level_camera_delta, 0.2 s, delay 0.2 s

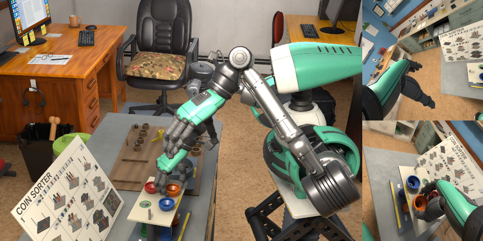R -22 817 1140, 4 100 0, -85 3 -53, 43, tips 15 16 124, 24 73 126, 6 74 125, -10 43 56, -22 42 51. L 28 497 862, 0 100 1, 93 0 37, 96, tips 15 12 123, 21 -106 124, 4 -106 125, -13 -107 122, -28 -104 102. Base. Camera 977, 0 45 89, 100 -1 0

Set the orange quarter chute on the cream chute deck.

R500505500500500500485t501515498i499492499m500492498r500500500l500500500 L500500500 B500500500
